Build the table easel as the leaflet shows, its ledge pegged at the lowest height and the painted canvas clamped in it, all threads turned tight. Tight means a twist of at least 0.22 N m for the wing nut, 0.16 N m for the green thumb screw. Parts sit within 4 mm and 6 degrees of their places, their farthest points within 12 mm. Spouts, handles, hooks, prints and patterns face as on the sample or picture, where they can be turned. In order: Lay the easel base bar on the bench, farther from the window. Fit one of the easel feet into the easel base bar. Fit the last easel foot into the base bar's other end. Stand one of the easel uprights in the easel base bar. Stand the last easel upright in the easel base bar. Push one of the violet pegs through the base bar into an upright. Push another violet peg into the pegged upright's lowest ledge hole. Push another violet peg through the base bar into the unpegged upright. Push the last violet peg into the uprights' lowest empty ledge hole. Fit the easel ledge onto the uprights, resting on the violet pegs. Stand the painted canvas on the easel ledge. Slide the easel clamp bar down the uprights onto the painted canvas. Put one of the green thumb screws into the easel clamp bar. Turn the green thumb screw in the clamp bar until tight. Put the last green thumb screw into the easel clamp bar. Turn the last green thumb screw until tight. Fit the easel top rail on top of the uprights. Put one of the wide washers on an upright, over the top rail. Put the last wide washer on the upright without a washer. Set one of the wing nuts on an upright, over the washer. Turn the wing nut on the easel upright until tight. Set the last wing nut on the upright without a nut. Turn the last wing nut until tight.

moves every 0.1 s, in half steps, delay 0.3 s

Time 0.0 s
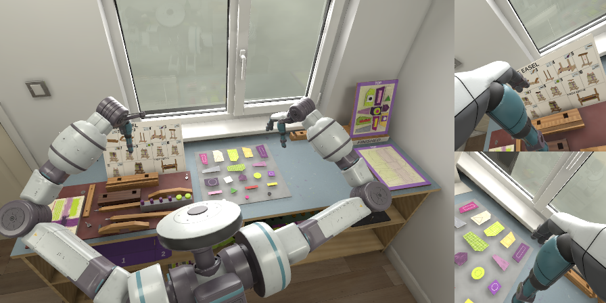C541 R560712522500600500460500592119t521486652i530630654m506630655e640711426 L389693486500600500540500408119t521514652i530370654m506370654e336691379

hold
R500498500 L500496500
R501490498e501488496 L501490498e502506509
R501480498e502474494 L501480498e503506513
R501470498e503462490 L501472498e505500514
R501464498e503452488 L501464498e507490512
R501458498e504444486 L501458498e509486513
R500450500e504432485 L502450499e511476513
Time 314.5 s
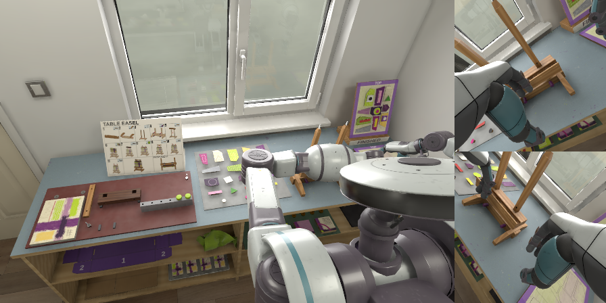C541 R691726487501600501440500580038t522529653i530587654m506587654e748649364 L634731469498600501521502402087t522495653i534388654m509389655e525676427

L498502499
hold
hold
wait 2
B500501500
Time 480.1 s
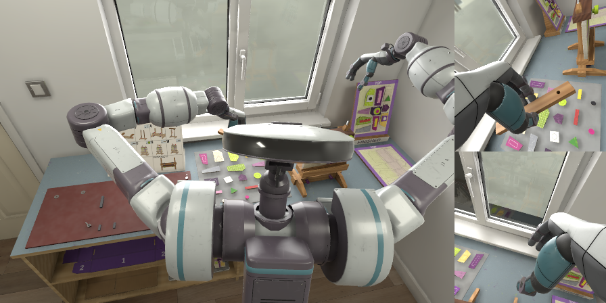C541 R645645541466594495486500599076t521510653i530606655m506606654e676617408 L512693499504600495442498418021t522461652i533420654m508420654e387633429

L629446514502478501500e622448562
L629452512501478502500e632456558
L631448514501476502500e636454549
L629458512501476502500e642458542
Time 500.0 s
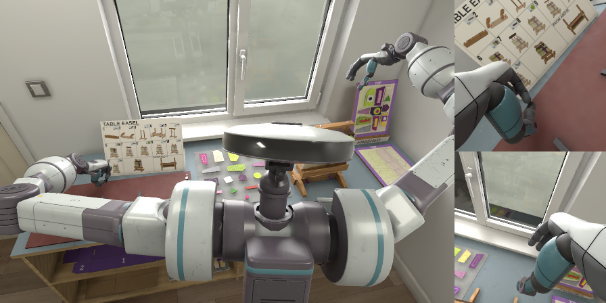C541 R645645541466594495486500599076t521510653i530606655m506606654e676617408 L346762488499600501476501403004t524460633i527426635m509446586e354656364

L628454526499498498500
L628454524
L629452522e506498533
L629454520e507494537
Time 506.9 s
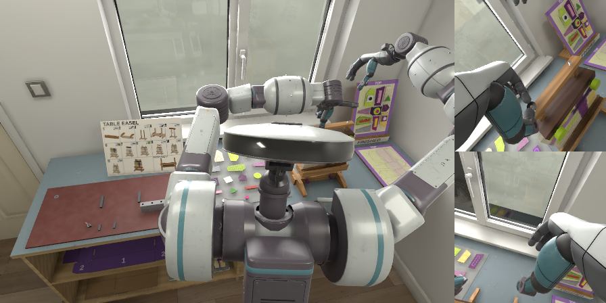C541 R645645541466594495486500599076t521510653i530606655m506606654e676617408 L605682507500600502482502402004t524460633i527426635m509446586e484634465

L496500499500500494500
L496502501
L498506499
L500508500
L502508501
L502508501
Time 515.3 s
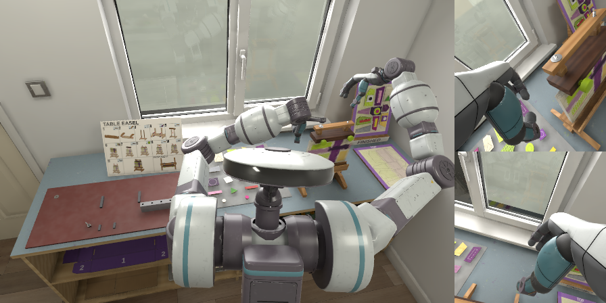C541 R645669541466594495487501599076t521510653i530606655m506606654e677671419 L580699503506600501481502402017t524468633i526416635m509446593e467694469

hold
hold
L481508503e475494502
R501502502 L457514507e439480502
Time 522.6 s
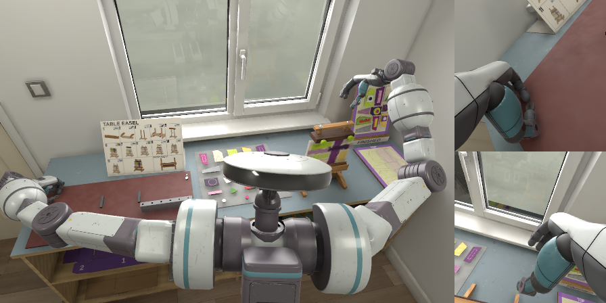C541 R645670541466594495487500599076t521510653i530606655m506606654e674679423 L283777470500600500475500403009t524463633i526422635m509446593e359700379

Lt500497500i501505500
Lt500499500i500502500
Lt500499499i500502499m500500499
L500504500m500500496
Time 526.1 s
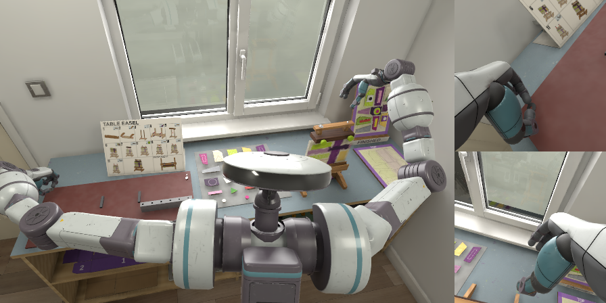C541 R645670541466594495487500599076t521510653i530606655m506606654e674679423 L283762470501600501475501403005t524461634i527427636m509446585e356692373

B491477500
B489473501
B487470501
B486467500
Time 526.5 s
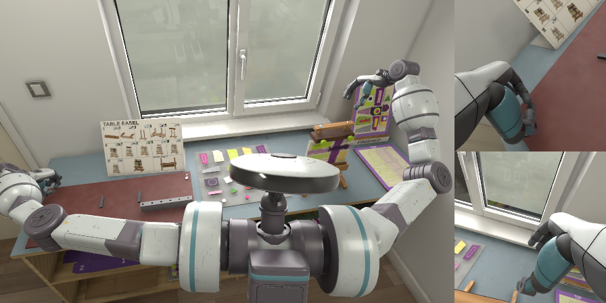C541 R650670539466594495487500599076t521510653i530606655m506606654e679679421 L288762468501600501475501403005t524461634i527427636m509446585e360692372

B485464500
B485463500
B484462501
B484461500
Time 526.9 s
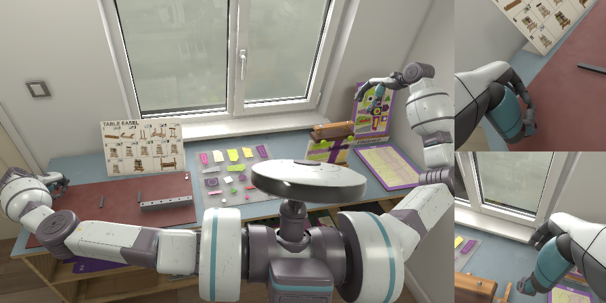C541 R663669533466594495487500599076t521510653i530606655m506606654e690679416 L301762462501600501475501403005t524461634i527427636m509446585e372692366

B484461500
B485462500
B485465501
B486467501
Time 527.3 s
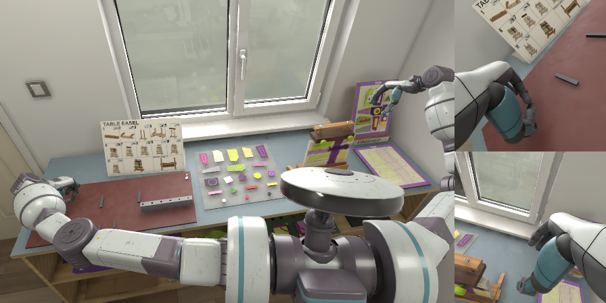C541 R679670527466594495486500599076t521510653i530606655m506606654e706679409 L317762455501600501475501403005t524461634i527427636m509446585e388692359

B488470500
B490474500
B491478500
B493483500
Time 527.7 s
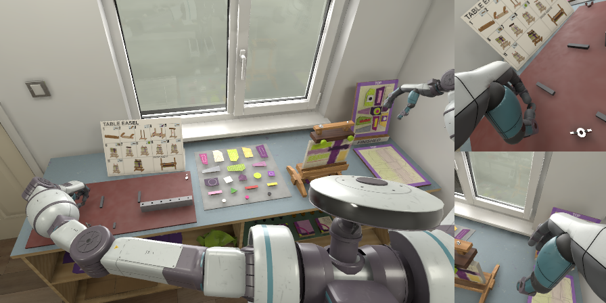C541 R694669520466594495486500599076t521510653i530606655m506606654e724679402 L333762448500600501475501403005t524461634i527427636m509446585e406692352

B495488500
B497493500
hold
hold
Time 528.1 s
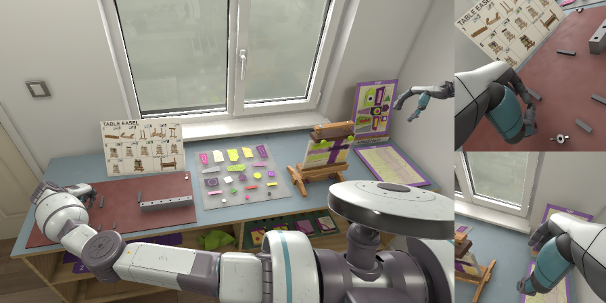C541 R702670517466594495486500599076t521510653i530606655m506606654e730679399 L340762445500600501475501403005t524461634i527427636m509446585e412692349

hold
hold
hold
L514494510
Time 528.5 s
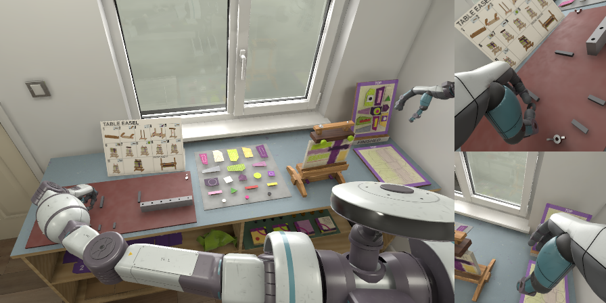C541 R702670517466594495486500599076t521510653i530606655m506606654e732679399 L341762444500600501475501403005t524461634i527427636m509446585e414692348

L531490525
L549486540
L563480552
L570478556
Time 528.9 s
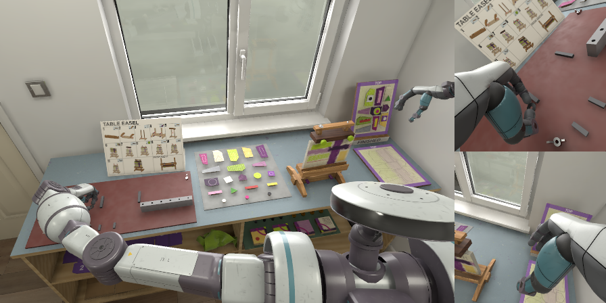C541 R702670517466594495486500599076t521510653i530606655m506606654e732679399 L343761446501600501475501403005t524461634i527427636m509446585e414691348

L569476554501500498500
L555480542
L538486527
L519492513
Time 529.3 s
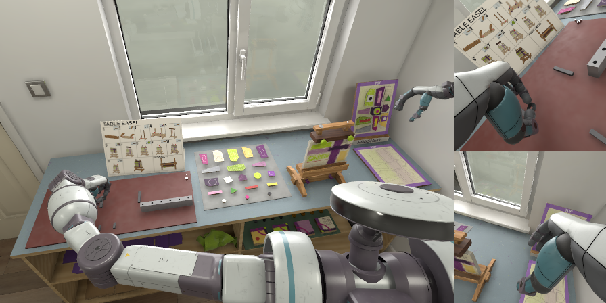C541 R702670517466594495486500599076t521510653i530606655m506606654e732679399 L356757456500600501475501403005t524461634i527427636m509446585e413688344

hold
hold
hold
L516496510
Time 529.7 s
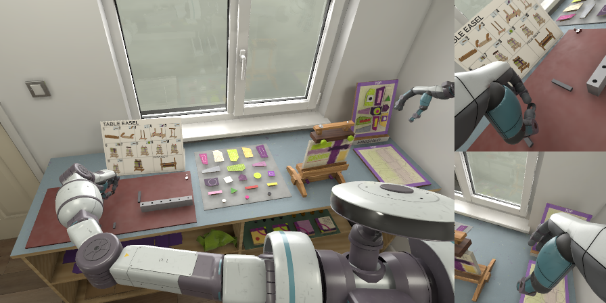C541 R702670517466594495486500599076t521510653i530606655m506606654e732679399 L363755461501600501475501403005t524461634i527427636m509446585e413686343

L536488522
L561478537
L583468547498500499500
L600460554
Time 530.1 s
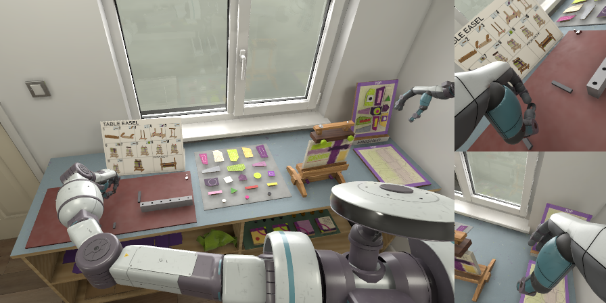C541 R702670517466594495486500599076t521510653i530606655m506606654e732679399 L366754463501600501475501403005t524461634i527427636m509446585e413686343

L610456554
L612454553
L615456549e502496509
L614454545e502500515
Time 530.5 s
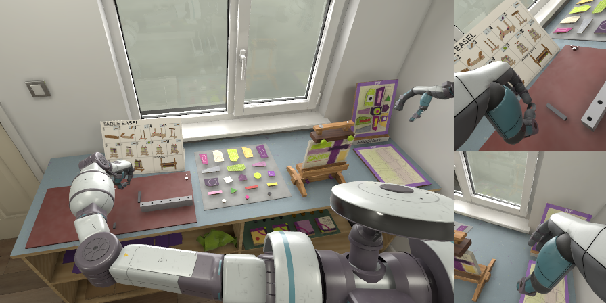C541 R702670517466594495486500599076t521510653i530606655m506606654e732679399 L385746474501600500475500403005t524461634i527427636m509446585e413685344

L615452543501500498500
L617452542
L618452540
L617452535
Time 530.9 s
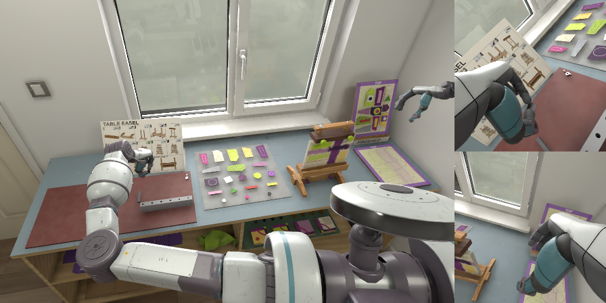C541 R702670517466594495486500599076t521510653i530606655m506606654e732679399 L406738482501600500475500403005t524461634i527427636m509446585e413684346

L617452533501500498500
L618450532
L618450530e519520559
L621452528e523520562
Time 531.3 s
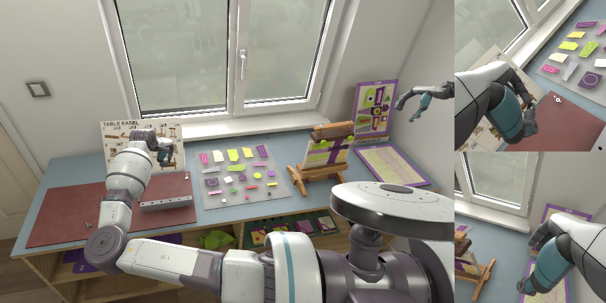C541 R702670517466594495486500599076t521510653i530606655m506606654e732679399 L430727490501600500475500403005t524461634i527427636m509446585e415689352

L621452528e526516567
L619452526498498499500
L620450524
L620450522
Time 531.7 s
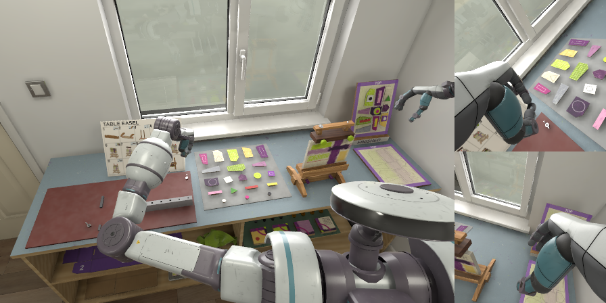C541 R702669517466594495486500599076t521510653i530606655m506606654e732679399 L455717496502600500475501403005t524461634i527427636m509446585e418693364

L621452520
L621452520
L621452518e551496582
L621452518e553490580
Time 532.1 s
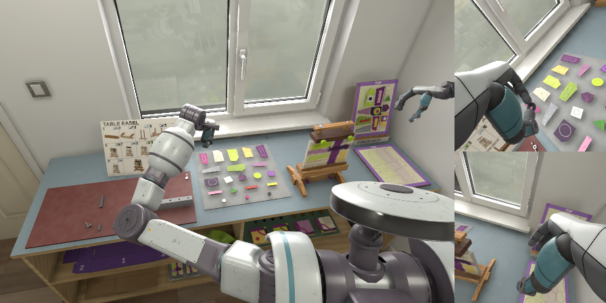C541 R702670517466594495486500599076t521510653i530606655m506606654e732679399 L480707501502600499476500403005t524461634i527427636m509446585e425697379

L622452516
L624454515
L624454515
L623454512502498501500
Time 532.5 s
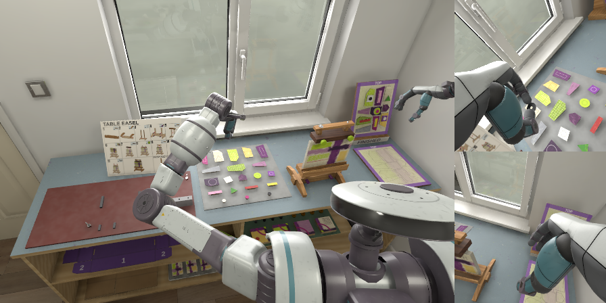C541 R702670517466594495486500599076t521510653i530606655m506606654e732679399 L505696505502600499476500403005t524461634i527427636m509446585e436697396

L623456512e575474574
L625456511e578470571
L625458511e583470568
L625460511e590470565
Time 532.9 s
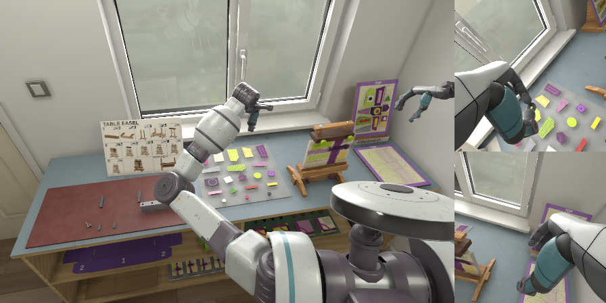C541 R702670517466594495486500599076t521510653i530606655m506606654e732679399 L531687508502600500477500403005t524461634i527427636m509446585e451694414

L625460511e592470560
L626462509e593466554
L627464507502498501500
L627466507
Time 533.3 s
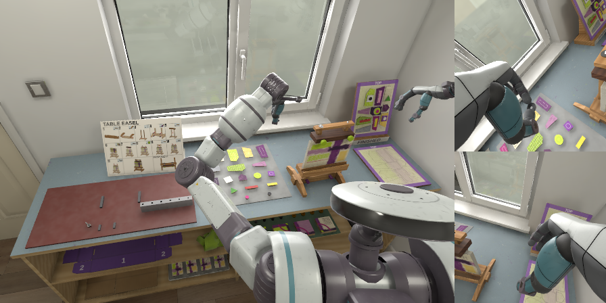C541 R702670517466594495486500599076t521510653i530606655m506606654e732679399 L557678510501600500477500403005t524461634i527427636m509446585e468688428

L628470507
L630474508e605462534
L630480508502498501500e606462528
L630484508e600456521
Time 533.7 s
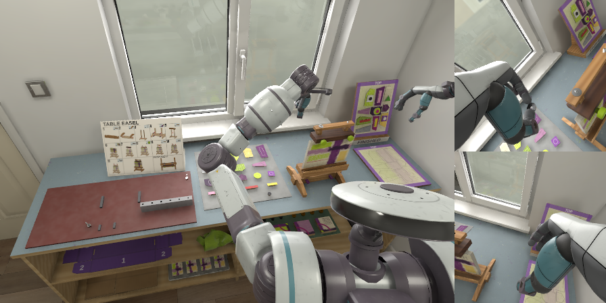C541 R702670517466594495486500599076t521510653i530606655m506606654e732679399 L583671511501600500478500402005t524461634i527427636m509446585e489681439

L632492508e588426513
L630504510504498499500e583426508
L623520512504496499500e592456506
L608542512e586496504
